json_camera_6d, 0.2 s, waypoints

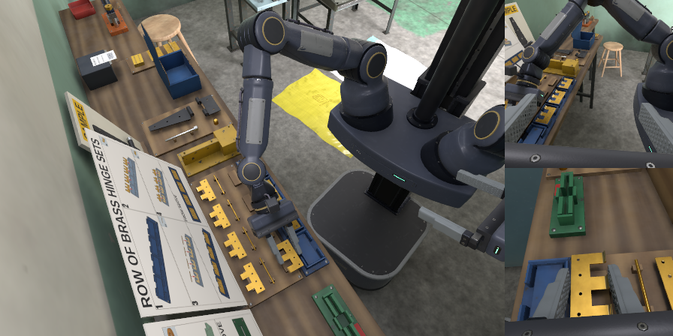R 88 209 798, 40 91 8, -88 41 -23, 40. L 342 48 579, -60 -42 68, 77 -53 36, 110. Base. Camera 824, -6 -57 -82
{"right": {"position": [0.088, 0.209, 0.798], "rotation": [0.240, -0.020, -0.971, -0.882, 0.412, -0.227], "gripper": 0.040}, "left": {"position": [0.342, 0.048, 0.579], "rotation": [-0.210, -0.740, -0.639, 0.771, -0.527, 0.358], "gripper": 0.110}, "base": [0.000, 0.000, 0.000]}

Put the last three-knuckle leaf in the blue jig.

{"right": {"position": [0.118, 0.192, 0.803], "rotation": [0.240, -0.022, -0.970, -0.882, 0.413, -0.228], "gripper": 0.036}, "left": {"position": [0.343, 0.048, 0.579], "rotation": [-0.209, -0.742, -0.638, 0.771, -0.526, 0.360], "gripper": 0.110}, "base": [0.000, 0.000, 0.000]}
